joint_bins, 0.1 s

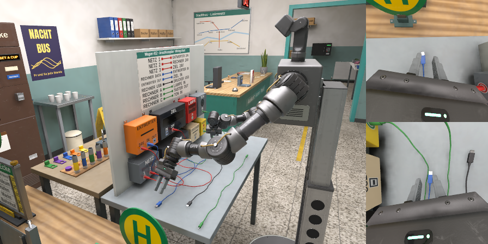R joints 28 18 -45 82 31 -107 86, 541 -297 924, 6 -43 -90, -99 -14 0, 29. L joints 42 27 -42 61 -48 -80 138, 623 431 922, 22 56 -80, 93 -37 -1, 29. Torso joints 935. Base. Camera 92 1343 1622, 37 -87 -32, -92 -38 -3

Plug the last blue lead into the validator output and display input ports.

129 123 130 117 130 130 132 66 130 124 124 117 136 130 127 66 128 128 128 128
